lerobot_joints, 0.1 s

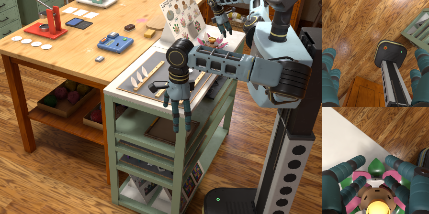R joints 49 112 -82 70 -86 82 36, 106 -746 974, -41 -9 -91, -23 97 1, 28, tips 19 -22 131, 19 22 131, -19 22 131, -19 -22 131. L joints -15 128 26 99 -53 90 -53, 431 347 1190, 0 0 -100, 24 -97 0, 112, tips 19 66 131, 19 -66 131, -19 -66 131, -19 66 131. Torso joints 737. Base. Camera 491 1308 1918, -1 -81 -59, -100 -1 3
{"right_j1.pos": 49.2, "right_j2.pos": 111.8, "right_j3.pos": -81.7, "right_j4.pos": 69.6, "right_j5.pos": -85.7, "right_j6.pos": 82.0, "right_j7.pos": 35.8, "right_grip.pos": 25, "right_thumb_x.pos": 18.8, "right_thumb_y.pos": -21.9, "right_thumb_z.pos": 130.9, "right_index_x.pos": 18.6, "right_index_y.pos": 22.1, "right_index_z.pos": 131.3, "right_middle_x.pos": -18.6, "right_middle_y.pos": 22.4, "right_middle_z.pos": 131.0, "right_ring_x.pos": -18.6, "right_ring_y.pos": -22.5, "right_ring_z.pos": 131.0, "left_j1.pos": -14.9, "left_j2.pos": 127.7, "left_j3.pos": 25.8, "left_j4.pos": 98.8, "left_j5.pos": -53.0, "left_j6.pos": 90.5, "left_j7.pos": -53.3, "left_grip.pos": 100, "left_thumb_x.pos": 18.6, "left_thumb_y.pos": 66.1, "left_thumb_z.pos": 131.0, "left_index_x.pos": 18.6, "left_index_y.pos": -66.1, "left_index_z.pos": 131.0, "left_middle_x.pos": -18.6, "left_middle_y.pos": -66.1, "left_middle_z.pos": 131.0, "left_ring_x.pos": -18.6, "left_ring_y.pos": 66.1, "left_ring_z.pos": 131.0, "t1.pos": 737.2, "forward.pos": 0.0, "left.pos": 0.0, "turn_left.pos": 0.0}

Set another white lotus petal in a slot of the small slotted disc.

{"right_j1.pos": 49.2, "right_j2.pos": 111.9, "right_j3.pos": -82.0, "right_j4.pos": 69.9, "right_j5.pos": -85.7, "right_j6.pos": 81.5, "right_j7.pos": 35.9, "right_grip.pos": 25, "right_thumb_x.pos": 18.8, "right_thumb_y.pos": -21.6, "right_thumb_z.pos": 131.3, "right_index_x.pos": 18.6, "right_index_y.pos": 22.4, "right_index_z.pos": 131.3, "right_middle_x.pos": -18.6, "right_middle_y.pos": 18.6, "right_middle_z.pos": 130.1, "right_ring_x.pos": -18.6, "right_ring_y.pos": -19.3, "right_ring_z.pos": 129.6, "left_j1.pos": -14.8, "left_j2.pos": 127.6, "left_j3.pos": 25.8, "left_j4.pos": 98.9, "left_j5.pos": -53.0, "left_j6.pos": 90.5, "left_j7.pos": -53.3, "left_grip.pos": 100, "left_thumb_x.pos": 18.6, "left_thumb_y.pos": 66.1, "left_thumb_z.pos": 131.0, "left_index_x.pos": 18.6, "left_index_y.pos": -66.1, "left_index_z.pos": 131.0, "left_middle_x.pos": -18.6, "left_middle_y.pos": -66.1, "left_middle_z.pos": 131.0, "left_ring_x.pos": -18.6, "left_ring_y.pos": 66.1, "left_ring_z.pos": 131.0, "t1.pos": 737.2, "forward.pos": 0.0, "left.pos": 0.1, "turn_left.pos": 0.0}
